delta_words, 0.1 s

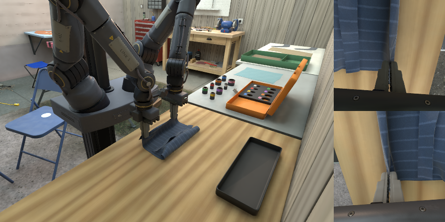R -77 447 639, 0 100 1, 78 1 -63, 2. L 39 446 786, -1 100 1, -77 -1 63, 2. Base. Camera 1293, 1 47 88, 100 -2 0

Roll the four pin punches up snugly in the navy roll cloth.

R right 21 up 24 near 18 tipaway 0 close 2 L right 23 up 24 near 18 tipaway 0 open 3 B500500500
